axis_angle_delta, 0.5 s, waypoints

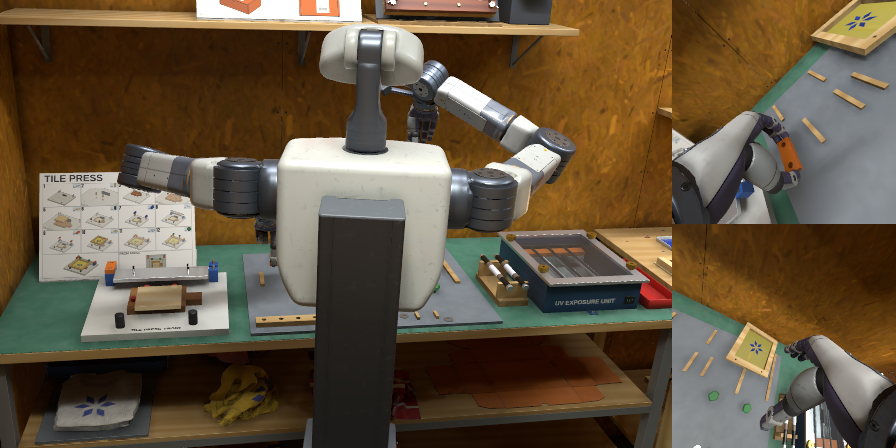R 612 -125 405, 0 0 -100, 100 0 0, 96, tips 15 -12 123, 21 106 124, 4 106 125, -13 107 122, -28 104 102. L 576 225 102, 0 0 -100, -100 -5 0, 50, tips 15 -15 124, 23 -80 125, 7 -80 125, -10 -42 56, -22 -41 51. Base. Camera -1159 2 869, 93 3 -36, 5 -100 4

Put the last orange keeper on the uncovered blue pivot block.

right position: 0.0 0.0 0.0
left position: 1.4 13.0 -0.2; rotation: 0.03 -0.01 1.00 7.0; gripper: 3.5; thumb: 0.2 -2.9 -0.7; index: -0.1 1.5 -0.2; middle: 0.0 1.5 -0.4; ring: 0.0 0.0 0.1; little: 0.1 0.0 0.1
base: 0.0 0.0 0.0
